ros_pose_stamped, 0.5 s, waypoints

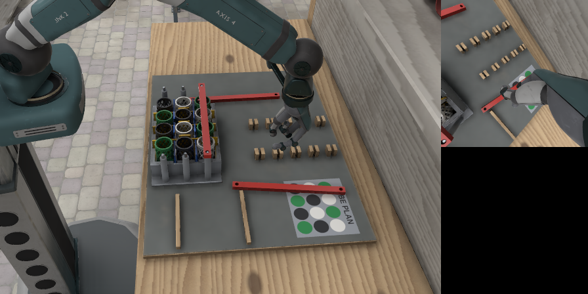R 572 -248 166, -58 0 -81, 81 -2 -58, 0, tips 47 57 114, 21 42 64, 5 49 120. Base. Camera 262 -868 843, 20 67 -71, 96 -26 2
pose: {position: {x: 0.5718, y: -0.2481, z: 0.1662}, orientation: {x: -0.679, y: -0.668, z: 0.218, w: 0.212}}
gripper: {position: 0.0000}
thumb: {thumb_x: 0.0469, thumb_y: 0.0566, thumb_z: 0.1137}
index: {index_x: 0.0209, index_y: 0.0420, index_z: 0.0635}
middle: {middle_x: 0.0048, middle_y: 0.0486, middle_z: 0.1201}
base: {forward: 0.0000, left: 0.0000, turn_left: 0.000}

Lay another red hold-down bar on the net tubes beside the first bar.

pose: {position: {x: 0.6027, y: -0.2865, z: 0.1233}, orientation: {x: -0.765, y: -0.562, z: 0.187, w: 0.254}}
index: {index_x: 0.0208, index_y: 0.0412, index_z: 0.0641}
middle: {middle_x: 0.0048, middle_y: 0.0485, middle_z: 0.1201}
base: {forward: -0.0002, left: 0.0000, turn_left: 0.000}
